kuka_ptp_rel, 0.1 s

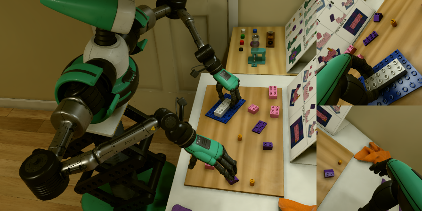R joints 120 92 -100 131 70 -68 43, 461 -313 942, 1 0 -100, 100 0 1, 96, tips 15 -12 123, 21 106 124, 4 106 125, -13 107 122, -28 104 102. L joints 88 68 -96 129 44 -52 49, 461 155 797, 3 2 -100, -90 44 -2, 26, tips 15 -25 124, 24 -66 125, 7 -65 125, -10 -43 56, -22 -42 51. Torso joints 184. Base. Camera 578 -957 1743, -27 72 -64, 96 24 -14

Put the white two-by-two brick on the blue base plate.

L: PTP_REL {A1 -0.17, A2 -0.07, A3 -0.09, A4 -0.14, A5 -0.25, A6 0.16, A7 0.09}
L: GRIP(10.9)
